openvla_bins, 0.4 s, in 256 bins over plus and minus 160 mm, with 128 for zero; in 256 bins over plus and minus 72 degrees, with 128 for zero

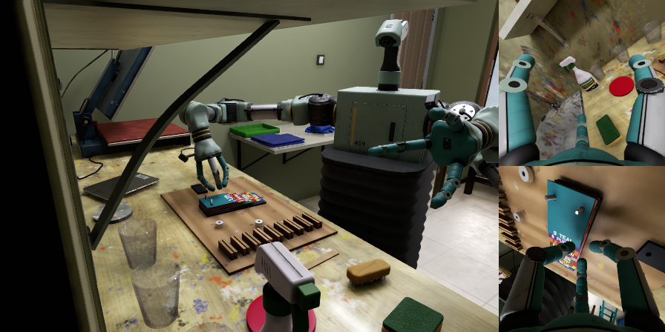R -99 61 1009, 32 95 4, -21 3 98, 26, tips 0 -20 146, 19 11 147, -18 10 147. L 279 -17 536, -88 24 -41, -45 -13 88, 142, tips 0 82 147, 71 -41 147, -71 -41 147. Base. Camera 445, -1 -95 -32

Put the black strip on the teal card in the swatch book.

128 122 126 128 128 128 47 128 128 128 128 128 128 128 128 128 128 128 128 128 128 128 255 128 128 128 128 128 128 128 128 128 128 128 128
